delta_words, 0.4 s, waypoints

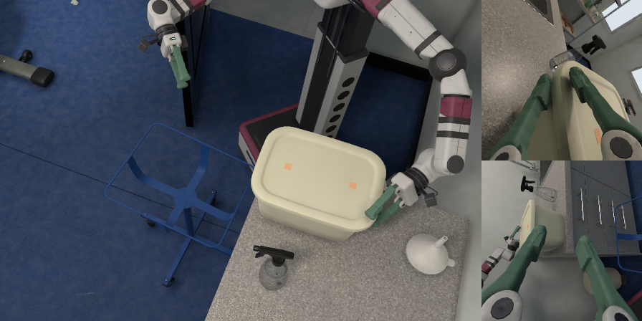R -123 1052 863, 35 37 -86, -22 93 31, 42. L 372 1075 463, -75 28 -60, -45 -88 16, 22. Camera 2144, 3 87 50, 100 -4 0

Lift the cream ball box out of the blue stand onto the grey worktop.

R near 1 tipaway 0 L right 6 down 3 near 9 tipright 1 close 22
